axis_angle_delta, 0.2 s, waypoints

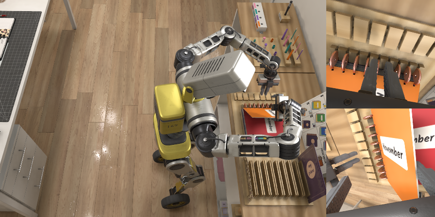R 495 -1 983, 9 49 -87, -16 -85 -50, 106. L 523 149 893, -5 -25 -97, 98 -19 0, 12. Base. Camera -236 -669 2310, 11 50 -86, 98 -19 1

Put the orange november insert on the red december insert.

right position: -0.2 -1.2 -1.9; rotation: 0.85 -0.11 -0.51 0.1
base: 0.0 0.0 0.0
